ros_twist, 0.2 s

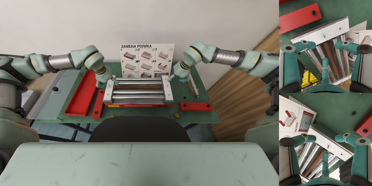R 514 -238 189, 26 0 -96, -96 0 -26, 56, tips 0 -35 137, 31 18 137, -31 18 137. L 477 192 191, 25 0 -97, 95 19 24, 57, tips 0 36 138, 32 -18 138, -32 -18 138. Base. Head 0 57. Camera 96 0 660, 54 0 -84, 0 -100 0

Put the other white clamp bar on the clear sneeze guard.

right_twist: {linear: {x: 0.035, y: 0.103, z: -0.052}, angular: {x: -0.02, y: -0.19, z: 0.04}}
right_gripper: {position: 0.056}
right_thumb: {thumb_x: 0.000, thumb_y: 0.000, thumb_z: 0.000}
right_index: {index_x: 0.000, index_y: 0.000, index_z: 0.000}
right_middle: {middle_x: 0.000, middle_y: 0.000, middle_z: 0.000}
left_twist: {linear: {x: 0.134, y: 0.051, z: -0.051}, angular: {x: 0.14, y: -0.22, z: -0.47}}
left_gripper: {position: 0.057}
left_thumb: {thumb_x: 0.000, thumb_y: 0.000, thumb_z: 0.000}
left_index: {index_x: 0.000, index_y: 0.000, index_z: 0.000}
left_middle: {middle_x: 0.000, middle_y: 0.000, middle_z: 0.000}
cmd_vel: {linear: {x: 0.000, y: 0.000}, angular: {z: 0.00}}
head: {pan: 0.00, tilt: 0.00}
